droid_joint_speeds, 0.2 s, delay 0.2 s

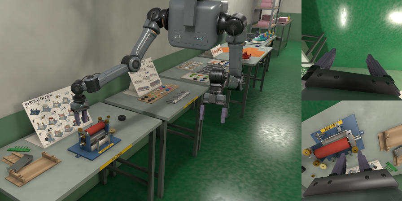R joints 38 6 20 44 41 -79 44, 572 -434 191, 0 0 -100, 97 -23 0, 36. L joints -11 6 0 126 1 -95 0, 418 280 328, 34 9 -94, 2 100 10, 94. Torso joints 712. Base. Camera 1600 595 908, -81 -45 -38, -49 87 2

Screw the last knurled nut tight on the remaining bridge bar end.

[0.00, -0.01, 0.00, 0.00, 0.00, 0.00, 0.00, 0.61, 0.00, 0.00, 0.01, 0.00, 0.00, 0.00, -0.01, 0.00, 0.000, 0.010, 0.017, -0.03]
